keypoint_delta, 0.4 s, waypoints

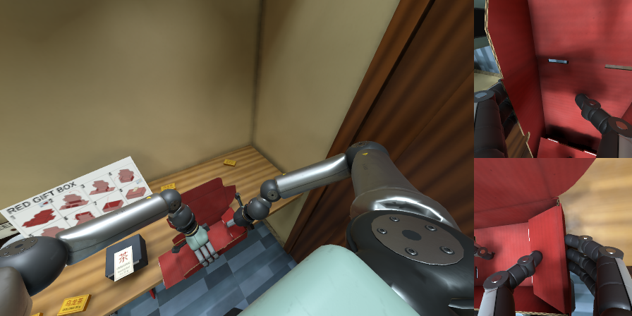R -6 709 374, -34 90 28, 84 15 52, 33, tips 0 -24 144, 23 25 146, 0 27 146, -23 29 146. L -119 736 261, 32 94 -14, -44 28 85, 67, tips 0 42 144, 23 -44 146, 0 -43 147, -23 -43 147. Base. Camera 1548, 0 66 75, 100 0 0

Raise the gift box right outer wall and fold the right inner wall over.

R485518492524510513533494520t500498500i500499500m500499500r500500500 L501510499503501496504493488t500502501i500502500m500501500r500501500 B500500500
